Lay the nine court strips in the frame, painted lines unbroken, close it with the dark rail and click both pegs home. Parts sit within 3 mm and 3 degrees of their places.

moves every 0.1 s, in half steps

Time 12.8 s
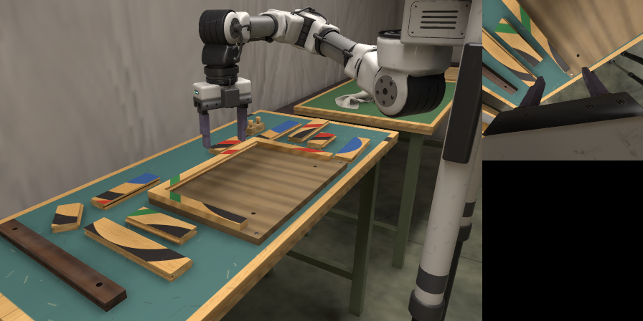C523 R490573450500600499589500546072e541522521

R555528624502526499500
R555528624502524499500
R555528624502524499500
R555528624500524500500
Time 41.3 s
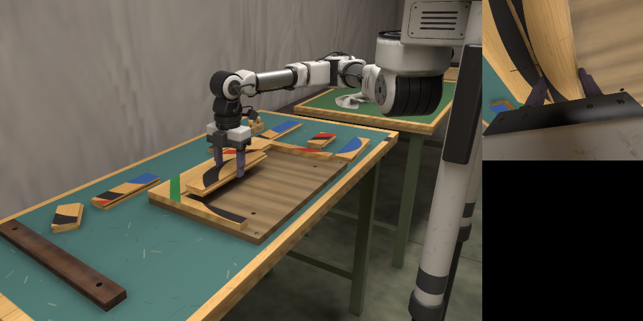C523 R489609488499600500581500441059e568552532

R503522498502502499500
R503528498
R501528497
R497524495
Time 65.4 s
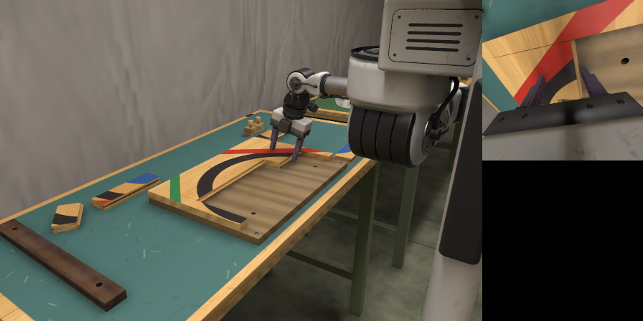C523 R529612527482597513578523442072e606556458

R541458504481500474500
R566468524484498479500e481466515
R594490541491496489500e507488496
R618504552497496495500e518502488
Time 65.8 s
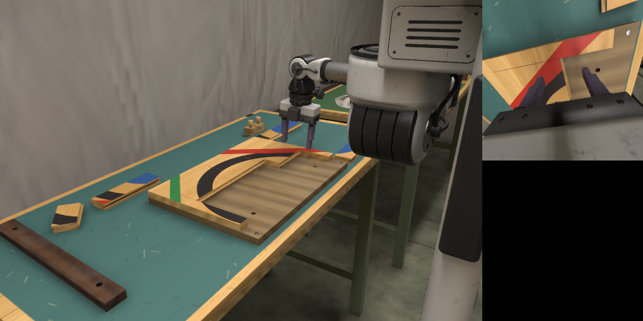C523 R542606530494600504581507442072e604549460

R626508556497496495500
R627506558497498495500
R628508557497498495500
R624506555498496494500
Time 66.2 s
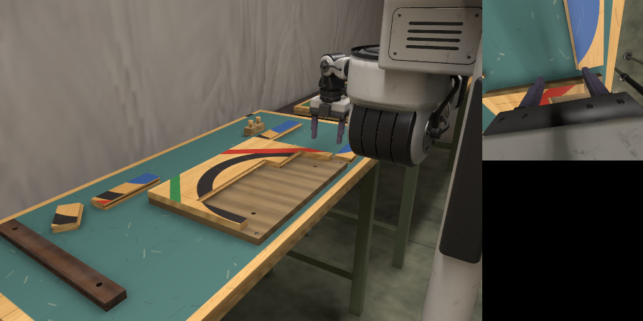C523 R567607542497600501582503443072e606549459

R616506553
R591504543499496496500
R563504530
R530502516
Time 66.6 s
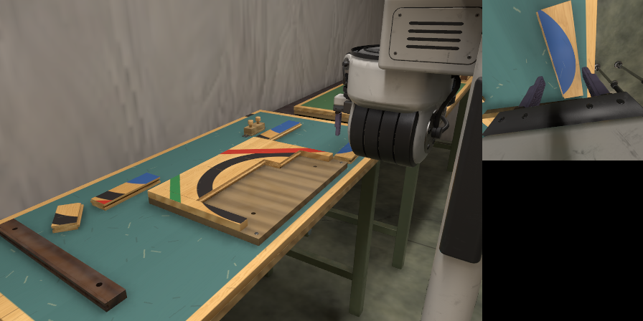C523 R586608550499600500584501445072e602548462

hold
R500500500
hold
hold
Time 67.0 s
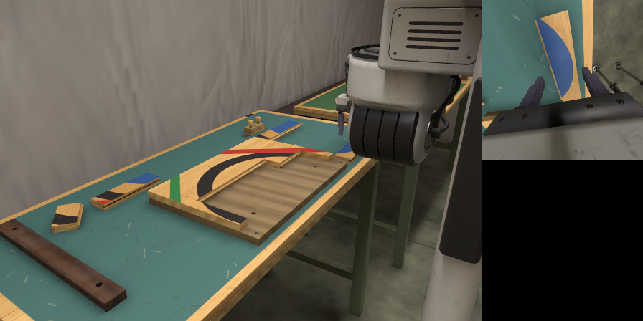C523 R588608551500600500584501446072e602548462

R499518498
R498534497
R499548496
R501546497499502498500
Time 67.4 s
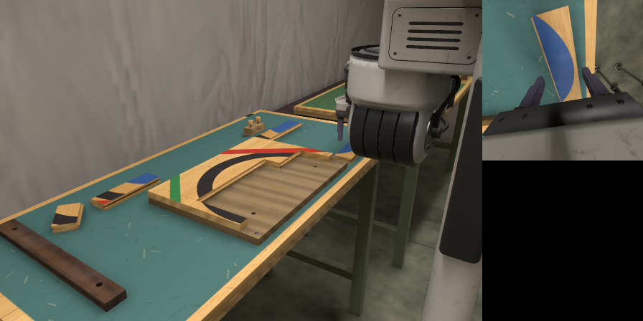C523 R588614550500600500584500446072e602551461

R501542497
R500532500
R500518500
hold
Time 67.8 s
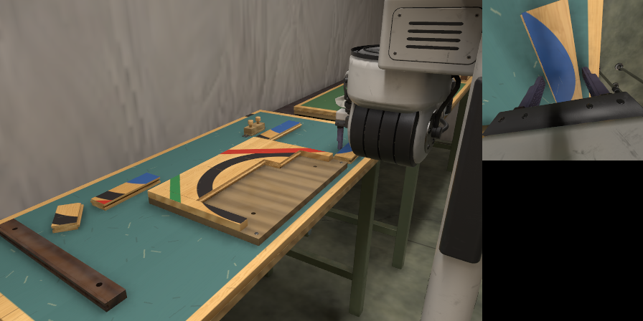C523 R588621550500600500583500445072e601554462

hold
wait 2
R500500500500498500460
R500500500500498500460
R500500500500500500460
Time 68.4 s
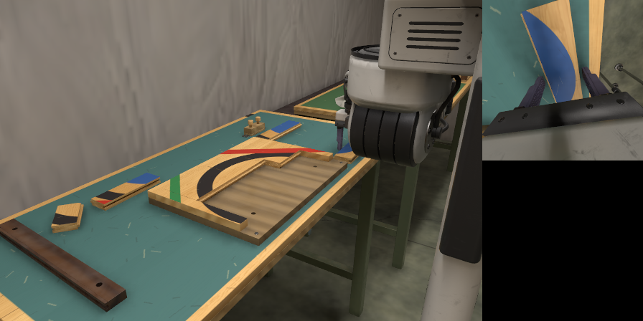C523 R588621550500600500584500445072e601554462

hold
hold
R500500500500500500460
R500496500500500500490
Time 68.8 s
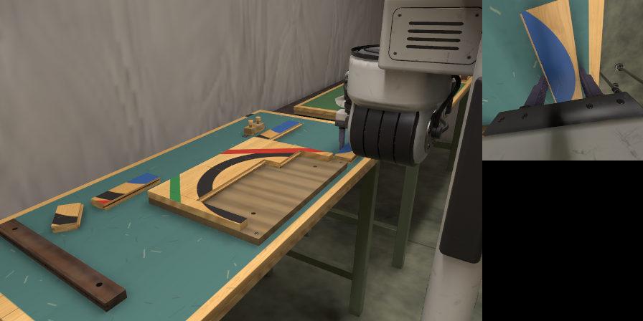C523 R588621550500600500584500445059e601554462

R500480500500500500490
R500456500500500500490
R496432498500504500500
R490422492500512500500
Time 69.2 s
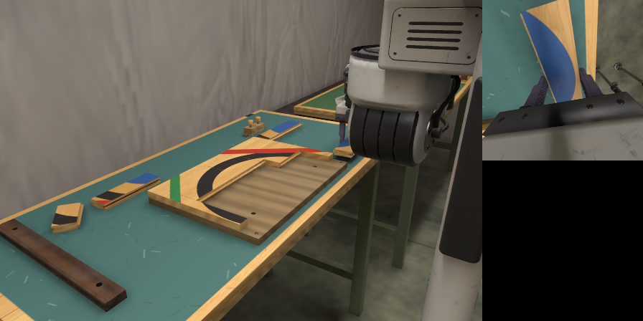C523 R588614550500600500583500444059e602550461

R475442480500530500500
R463470469500546500500
R449492459500560500500
R440498453500570500500
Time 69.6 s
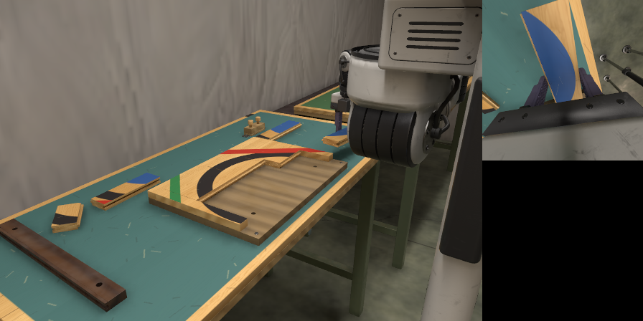C523 R581606545501600500564500423059e606546458

R435500449501574502500
R435500449501576502500e519512485
R437500451499576503500e514510488
R437500451498576501500e509506492
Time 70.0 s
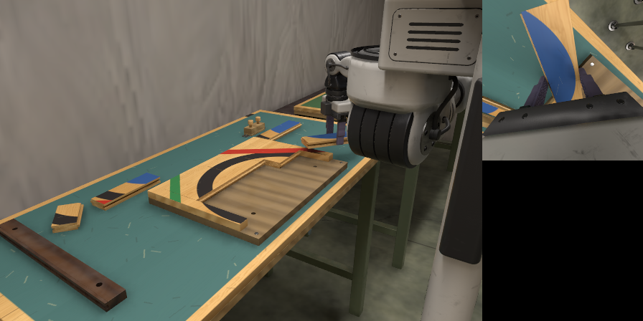C523 R568606534500600500517500401059e611548455

R437500451500576500500e503506498
R434500450500576500500e500508500
R435500449498576501500e498506501
R437500451498576501500e498502501
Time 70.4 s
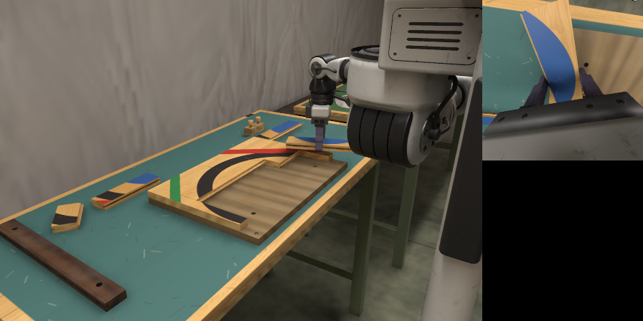C523 R555606524500600500465500406059e611549455

R437500451500578500500
R437500451500576500500
R437498451501576502500
R437500451501576502500
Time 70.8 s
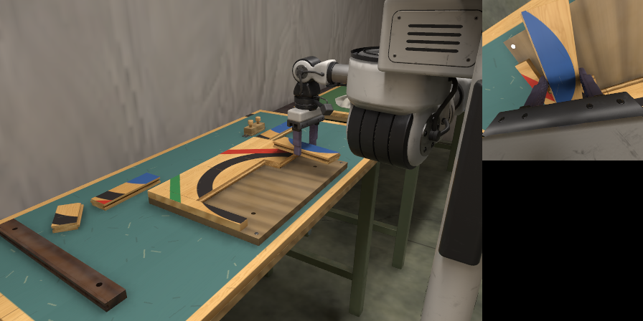C523 R542606514500600500423500437059e610549456

R434500450500576500500
R434500450498576501500
R437500451498576501500
R438500450500576500500e473512518
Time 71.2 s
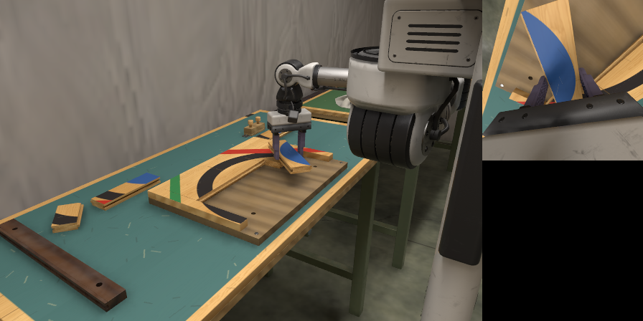C523 R529606505500600500401500484059e606549459

R437500451500576500500e470512520
R437500451500576500500
R438502452500574500500
R443502456500566500500
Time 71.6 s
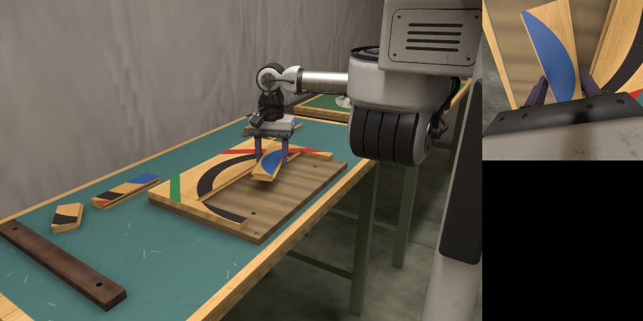C523 R516606495500600500407500536059e600551463

R458510465501550502500
R474514479499534503500
R489510490
R496504498500506500500
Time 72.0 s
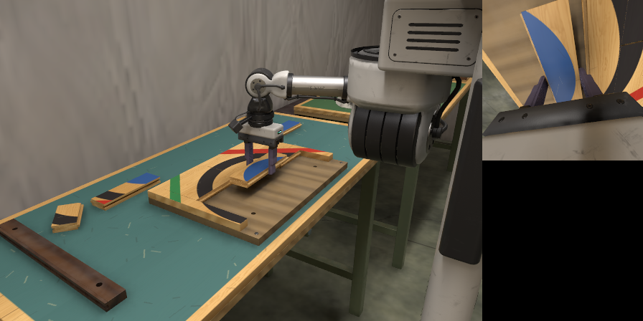C523 R510609490499600500419499559059e596553464

hold
hold
hold
R498508504
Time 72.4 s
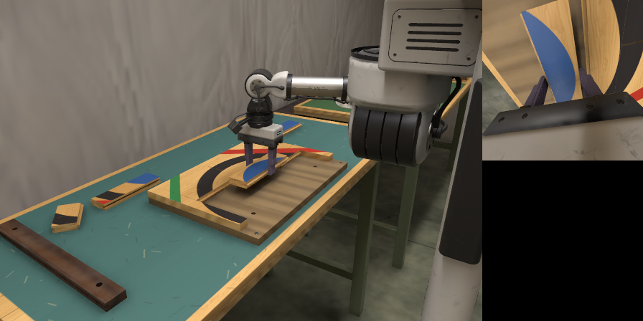C523 R510609490500600501419499559059e596553465

R496520505497500499500
R496528505
R499530503
R501524502
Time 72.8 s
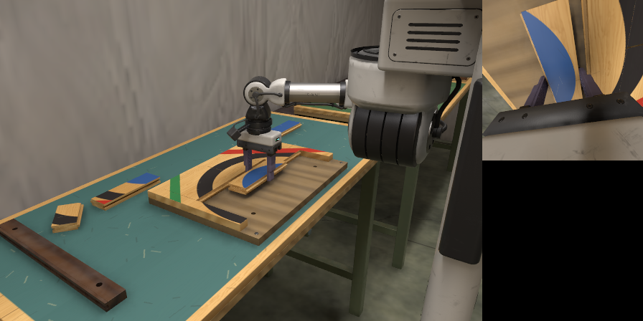C523 R509615491500600499419501559059e595555465

R502518503
R502508503
hold
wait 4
R499498498
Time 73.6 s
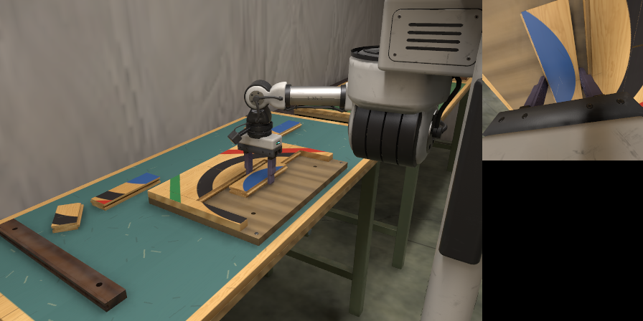C523 R510616491500600499419500559059e595556465

hold
hold
hold
R500500500500500500510
R500500500500500500509
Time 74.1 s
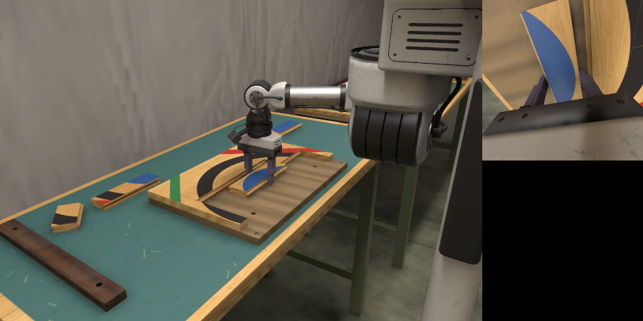C523 R509616491500600499419500559059e595556465

hold
hold
R500500500501500502500
R500498500503500505500
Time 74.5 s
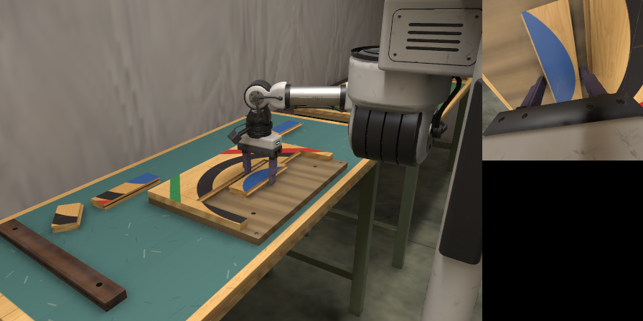C523 R509616491500600500419500559068e595556465

R502496499507500510500
R502492499514500517500
R500490500517500522500
R500488500517500522500
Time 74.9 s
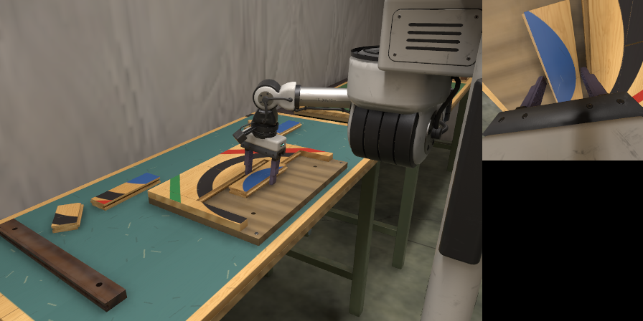C523 R510615491489599508420487559068e602558460

R499490503513500520500
R493494504510500515500
R485496510
R479498516
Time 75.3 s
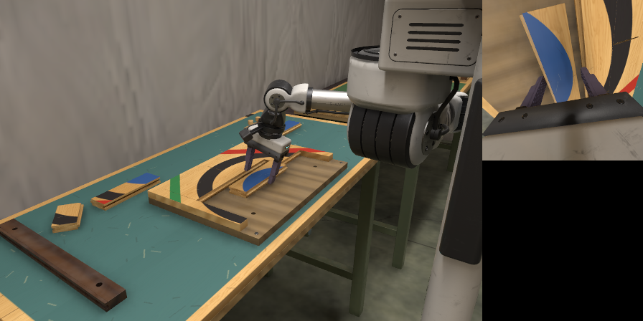C523 R508613492479597515422474557068e606561457

R476500518
R479500516
R483500511
hold
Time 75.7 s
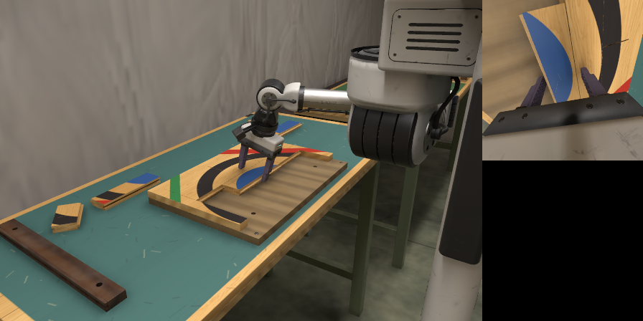C523 R504613495479597515422475557069e602561460

R497500502
hold
hold
R507492496499500498503
R512484490496500493500
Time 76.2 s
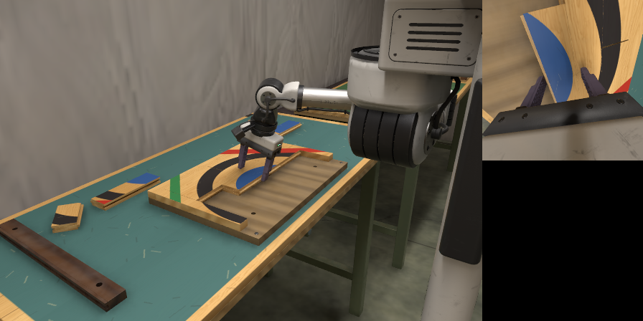C523 R505612494481597514422476557068e602560460

R507468486489498483500
R490458485482496476500
R454466478487488480500
R420486469492482488500e416486543
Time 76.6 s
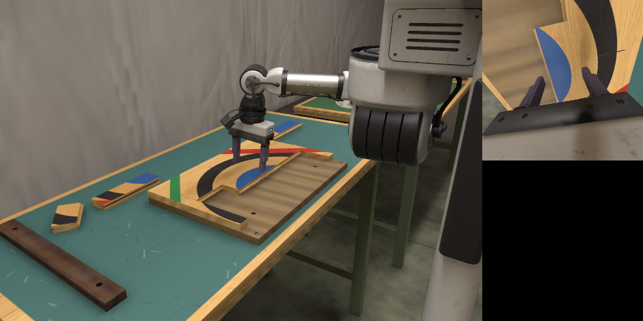C523 R500606490493600504416492554072e594552466

R395500461497476495500e400498542
R384502459498474497500e391500538
R379504458499472498500e387500531
R378504456500472500500
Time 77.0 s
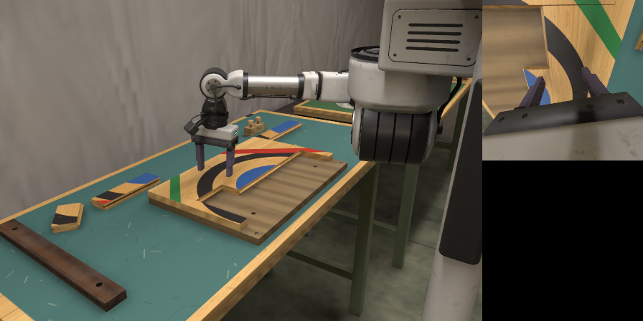C523 R477606482495600502408495538072e572552474

R378502456500472500500
R379502458501472497500
R379504458501474497500
R379504458499474498500
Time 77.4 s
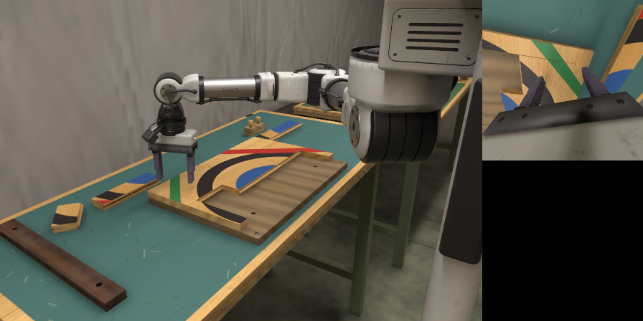C523 R452607473497600501402497520072e547551475

R379504458500474500500
R379502458500472500500
R379502458502472499500
R379502458502472499500
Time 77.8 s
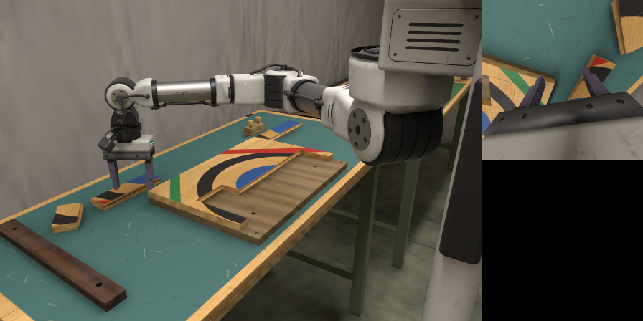C523 R428607465498600500400498501072e522550470

R380504459502472499500
R380504459499474498500
R384502462502474499500
R390502464502476499500
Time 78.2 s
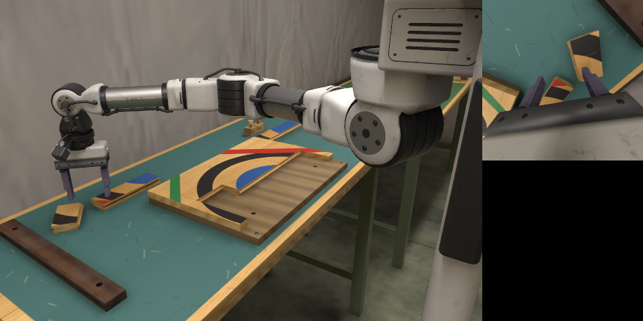C523 R404608457500600499402499482072e497549456

R415502472502480499500
R442502481500488500500
R472500494501494502500
R490500499
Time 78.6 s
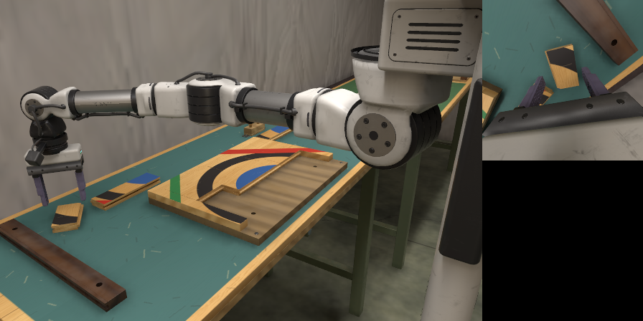C523 R394608453500600499403500474072e483548442

hold
hold
hold
R501500502
R499500503
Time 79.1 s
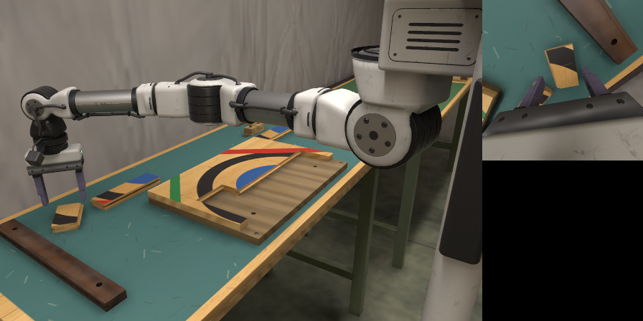C523 R394608453500600500403500474072e483548443

R499502503
hold
hold
hold
R498516501
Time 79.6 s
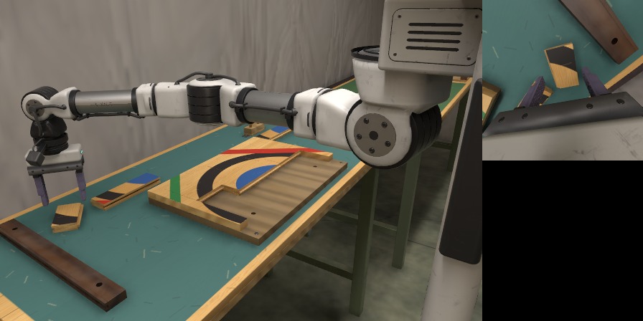C523 R394609453500600500403500475072e483548442

R499534503
R499548503
R498548504
R498542501
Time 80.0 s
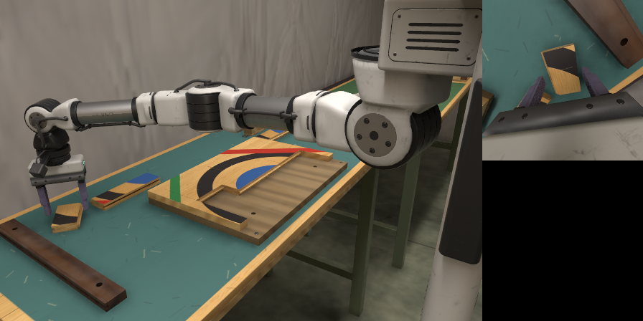C523 R393617454500600500403500474072e482552441

R500532500
R500518500
hold
hold
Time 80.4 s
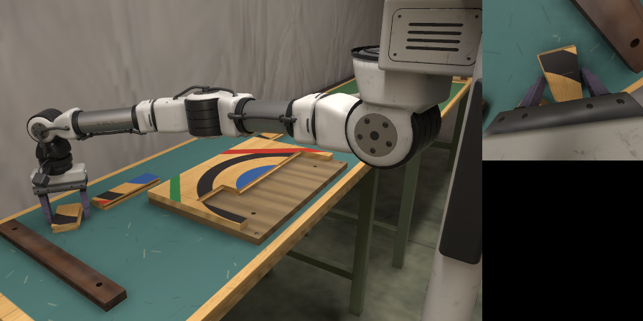C523 R393621454500600500403500475072e482554440

hold
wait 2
R499498498
hold
hold
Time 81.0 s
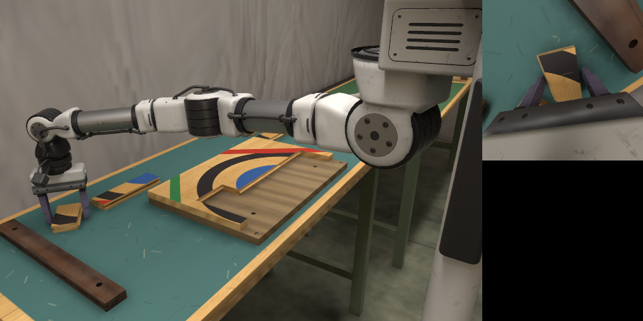C523 R393621454500600500403500475072e482554440

hold
R500500500500500500460
R500500500500500500460
R500500500500500500460
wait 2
R500500500500500500460
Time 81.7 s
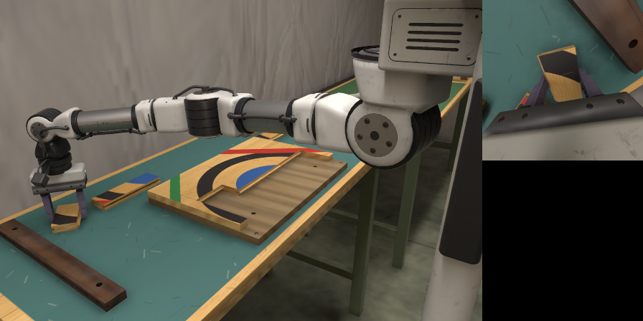C523 R393621454500600500403500475059e482554440

R502496499500500500490
R502478499500500500490
R503454501500500500490
R510430501500502500500
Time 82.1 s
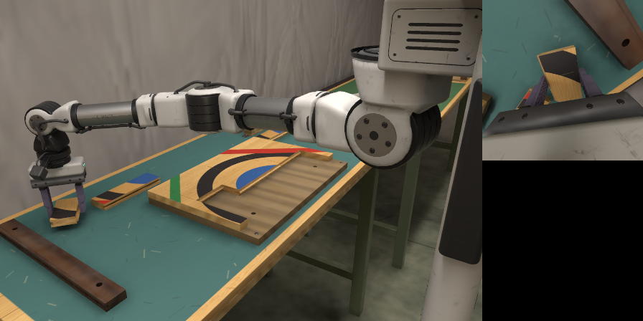C523 R393615454500600500403500474059e483552441

R527424501500506500500
R564444503500516500500
R600474503499524498500e599498593
R628496505499532498500e620514596
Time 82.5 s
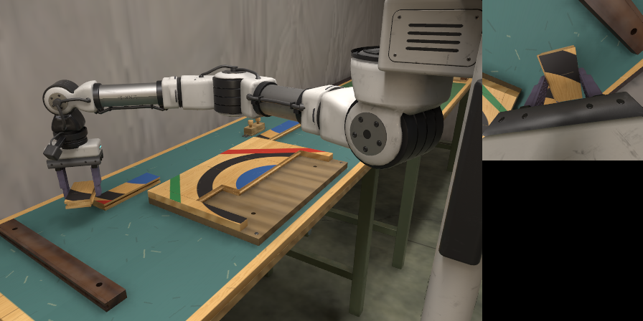C523 R408605454500600500401500486059e495547455

R638502503499534498500e628516586
R640502501497536499500
R643504502499534498500
R641498503499534498500
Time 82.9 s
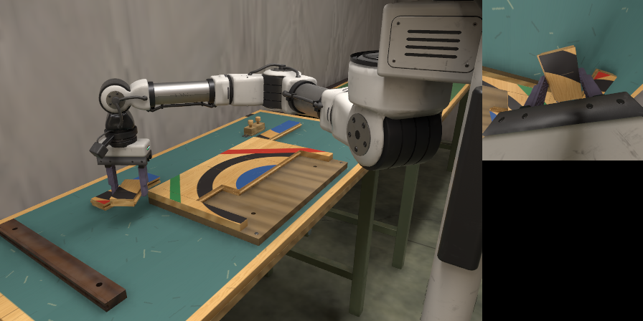C523 R436606455499600501401499510059e521550470

R643502502499534498500
R641502500497536499500
R641504503499536498500e636516514
R641502503499536498500e638516503
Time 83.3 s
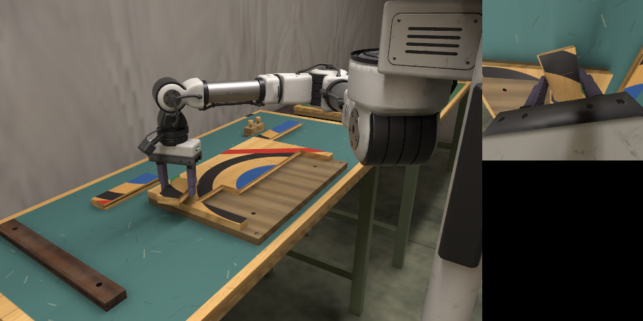C523 R464606455499600501406499534059e548551476

R638502503499534498500e634508493
R638504503499534498500e639508483
R629506504499532498500e628506473
R599508502499526498500
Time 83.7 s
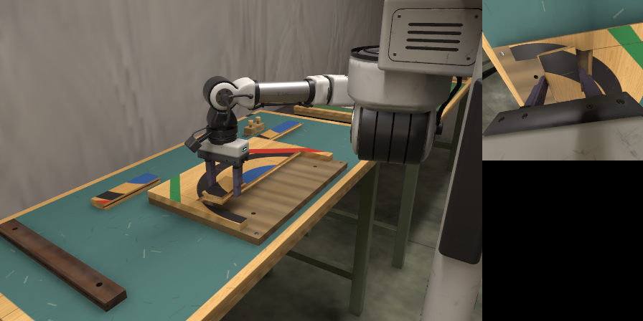C523 R490607456499600501416499554059e576553473

R565516500499516498500
R529514500499508498500
R510508501
hold
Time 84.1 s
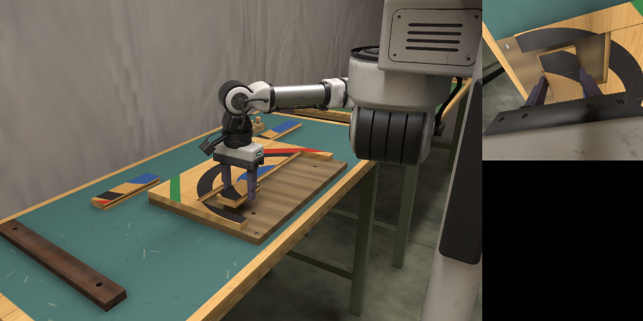C523 R496609455500600500419500559059e584554470

hold
hold
R499514498
R499530496
R498536494
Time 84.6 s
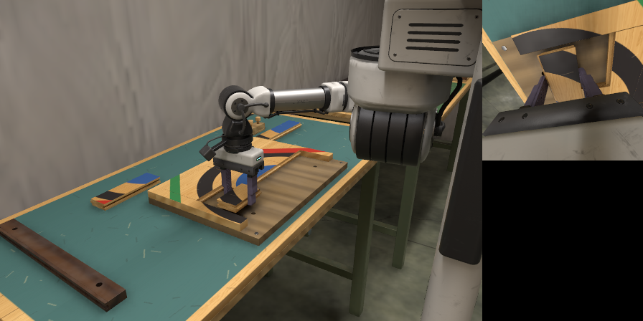C523 R496613455500600500419500559059e584555470

R496530493
R492518498
R489508505
R478502514
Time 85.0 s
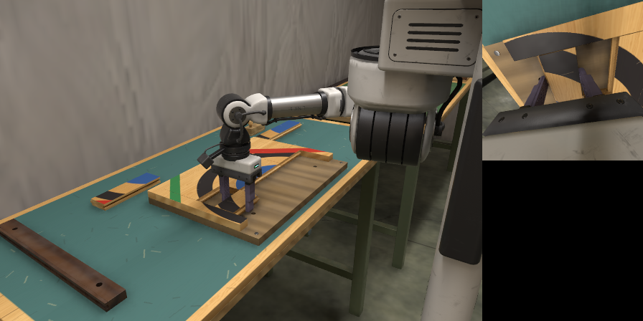C523 R494616455500600500419500559059e583557470

R468500521
R463500524
R467500522
R478500514
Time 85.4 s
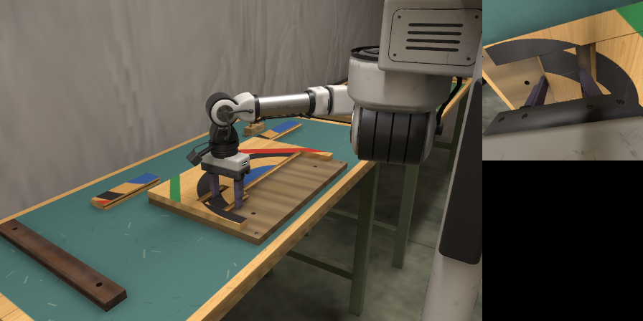C523 R488616460501600500419500559059e577557472

R492500505501500502500
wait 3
R499500498500500500510
hold
hold
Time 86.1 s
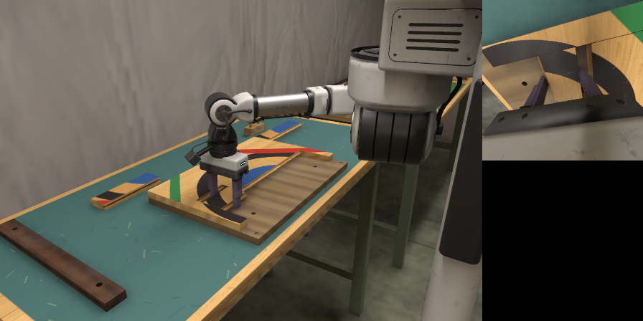C523 R487616460500600500419500559059e576557472

hold
hold
hold
R501498502501500502500
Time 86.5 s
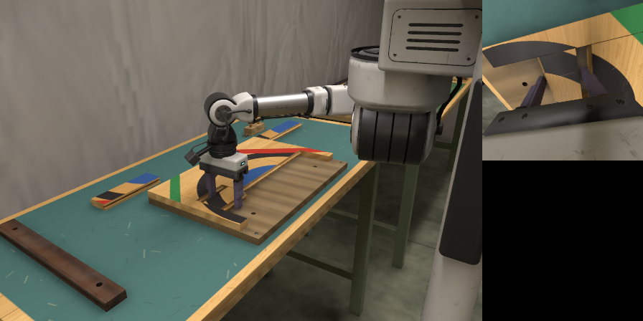C523 R487616460500600500419500559069e576557472

R501496502504500507500
R501494502509500513500
R503490501516500521500
R501488502517500522500
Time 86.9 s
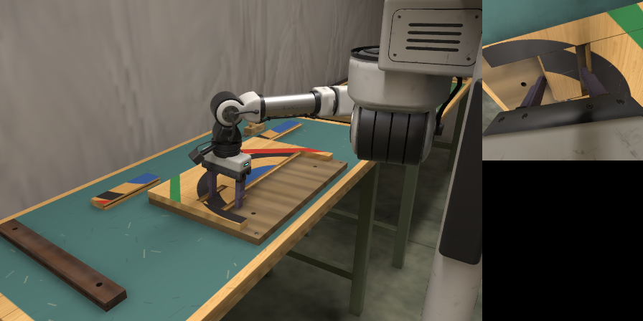C523 R487615460491599506420489559069e581557471

R501488502514500522500
R497492502511500517500
R490496507508500512500
R483498514
